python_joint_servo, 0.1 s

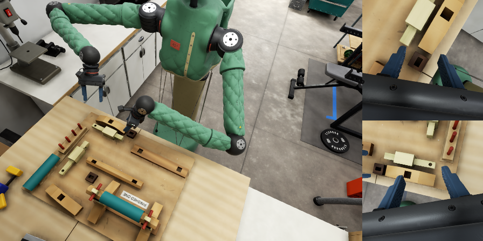R joints 78 72 -75 136 -114 70 44, 641 -271 209, 51 21 -83, 39 -92 1, 66. L joints 57 29 -62 121 -117 83 8, 648 -81 118, 18 -46 -87, -95 -32 -2, 58. Torso joints 861. Base. Camera 1084 326 1018, -54 -15 -83, -40 91 10
right.servo_j([1.367, 1.248, -1.316, 2.379, -1.986, 1.223, 0.772])
right.gripper.move(0.066)
left.servo_j([0.999, 0.498, -1.084, 2.106, -2.040, 1.457, 0.147])
left.gripper.move(0.058)
torso.move(0.861)
base.move(0.000, 0.000, 0.000)

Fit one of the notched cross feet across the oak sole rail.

right.servo_j([1.368, 1.340, -1.282, 2.396, -1.982, 1.250, 0.839])
left.servo_j([1.023, 0.403, -1.126, 2.025, -2.003, 1.447, 0.042])
